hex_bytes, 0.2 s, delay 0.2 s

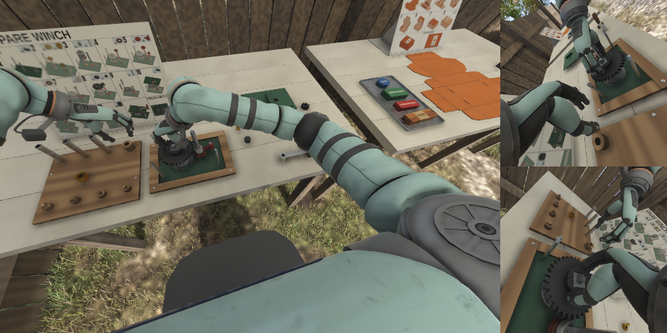R -214 415 302, 0 100 -2, -97 0 24, 45, tips 12 10 104, 20 67 105, 5 67 105. L -359 385 316, 0 100 0, -82 0 -58, 34, tips 13 -16 105, 20 -63 106, 5 -63 105. Base. Camera 499, 3 87 50, 100 -4 0

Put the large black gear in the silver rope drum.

80A8046F98008008003DC80C7A280080186480180087380189482686B8017F8844937800800800800800800800800800800800800
